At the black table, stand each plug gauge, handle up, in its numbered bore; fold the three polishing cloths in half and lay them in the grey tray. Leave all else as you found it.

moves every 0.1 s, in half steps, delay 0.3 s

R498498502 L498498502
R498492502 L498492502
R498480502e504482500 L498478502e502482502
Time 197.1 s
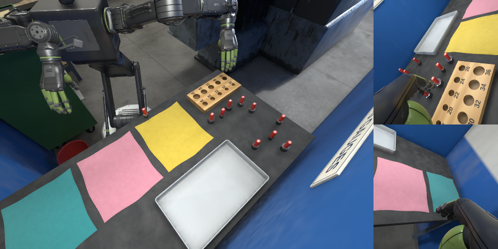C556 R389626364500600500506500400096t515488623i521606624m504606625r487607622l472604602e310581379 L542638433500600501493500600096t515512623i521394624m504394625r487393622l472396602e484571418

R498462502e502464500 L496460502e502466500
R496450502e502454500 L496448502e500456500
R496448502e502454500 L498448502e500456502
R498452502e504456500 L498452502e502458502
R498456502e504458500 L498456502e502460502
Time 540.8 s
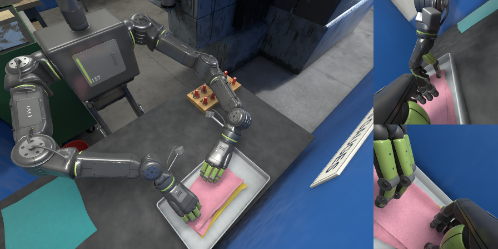C556 R501670276512598486577482439026t515526625i521568626m504568625r488568622l472570609e401609298 L519666308485597479555526580059t515490624i521417625m504416625r488416621l472413609e518625407

L496508504
L498506502
hold
L496500502
hold
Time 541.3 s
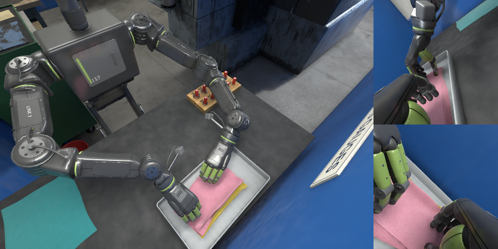C556 R501670276512598486577482439026t515526625i521568626m504568625r488568622l472570609e401609298 L519669309485597479555526580059t515490624i521417625m504416625r488416621l472413609e518627407

L498498502
Rt500500499
hold
L498500500
L496502500
L496502502
R498500500t500500501 L496502502
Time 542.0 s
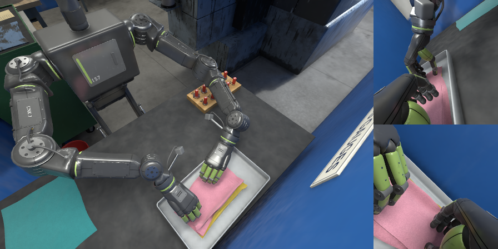C556 R501671276512598486577482439026t515526624i521568626m504568625r488568622l472570609e401609298 L519670309485597479555526580059t515490624i521417625m504416625r488416621l472413609e518628407

L498504500
R498498502 L496506500
hold
R500500500
L498504500
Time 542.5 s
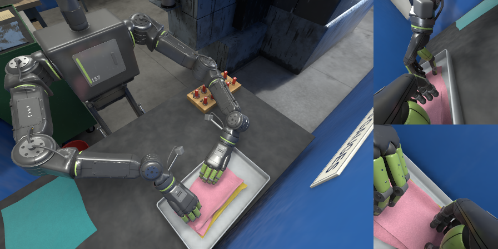C556 R501670276512598486577482439026t515527624i521568626m504568625r488568622l472570609e401609298 L519671309485597479555526580059t515490624i521417625m504416625r488416621l472413609e517628406

Rt500499501
hold
Rt500499500
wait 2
R496500500
hold
R494500498
R492498496t500498500
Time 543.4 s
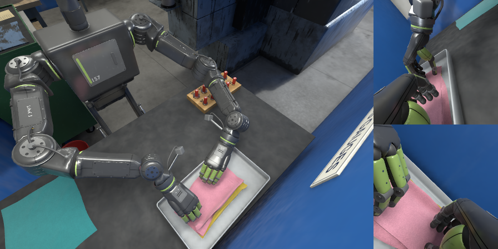C556 R501670276512598486577482439026t515526624i521568626m504568625r488568622l472570609e401609298 L519671308486597479555525580059t515490624i521417625m504416625r488416621l472413609e517628406

R492498494 Lt500501501
R492500494
R492500496
R492500498
R492498496
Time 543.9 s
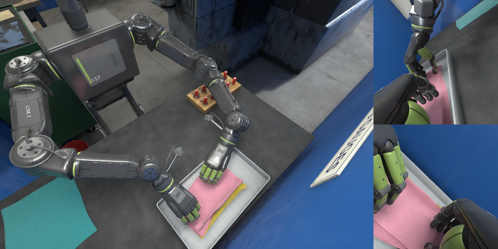C556 R500670275512598486577482439026t516526624i521568626m504568625r488568622l472570609e400609297 L519671308486597479555526580059t515490625i521417625m504416625r488416621l472413609e517628406

R492498496
R494500496t498498501 Lt499502499
R496500498t497498501
hold
hold
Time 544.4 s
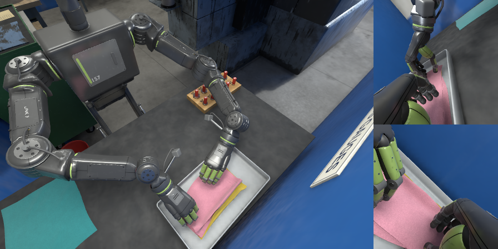C556 R498670274512598486577482439026t516526624i521568626m504568625r488568622l472570609e399609297 L519670308486597479555525580058t515490625i521417625m504416625r488416621l472413609e517628406

Rt497498500
L498506502t500503500
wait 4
R496500500 Lt500503501
R496500498t499498500
R494500496
R492500496 Lt500504500
R494498498 L498506502
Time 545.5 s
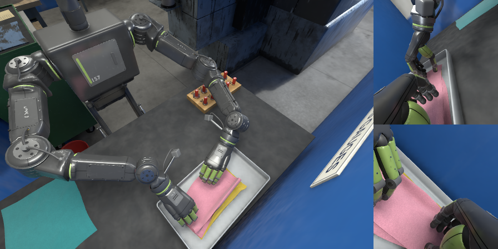C556 R498670274512598486577482439026t515526625i521568626m504568625r488568622l472570609e398609297 L519671308485597479555526580058t515490624i521417625m504416625r488416621l472413609e517628406

R496498498
hold
hold
hold
hold
